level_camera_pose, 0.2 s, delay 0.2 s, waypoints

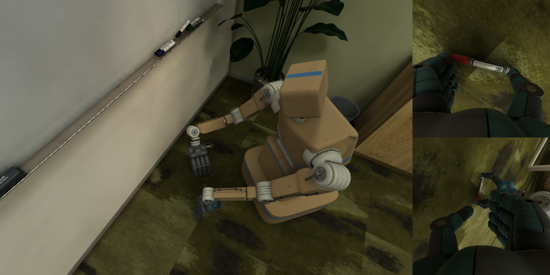R -19 1256 616, 20 73 -65, 18 -68 -71, 37, tips 0 -33 181, 43 30 183, 14 30 183, -14 30 183, -43 30 183. L 25 1442 421, -1 100 2, 98 1 21, 129, tips 0 77 182, 43 -77 184, 14 -77 184, -14 -77 184, -43 -77 184. Camera 1478, 1 82 57, 100 -1 0
R495814404520573435518432429037t500500500i500500500m500500500r500500500l500500500 L506860355499600502598501521129t500500500i500500500m500500500r500500500l500500500

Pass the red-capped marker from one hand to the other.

R496814404520574436519433428037 L507851357495597524596498529114t500478503i500510501m500509501r500508502l500508502
